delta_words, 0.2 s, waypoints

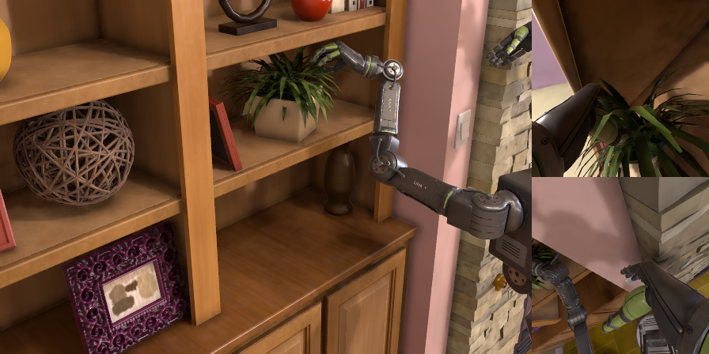R 668 487 1873, -76 58 -30, -8 37 93, 96, tips 15 -12 123, 21 106 124, 4 106 125, -13 107 122, -28 104 102. L 138 509 1899, -94 35 -1, 34 94 4, 19, tips 19 -17 124, 23 -44 123, -1 -59 130, -13 -62 120, -28 -50 109. Camera 1106, -1 42 91, 100 2 0

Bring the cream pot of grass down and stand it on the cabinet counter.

R right 1 tipaway 0 L right 1 up 3 tipleft 1 close 15t500464490i496508496m506521490r501500500l500500500
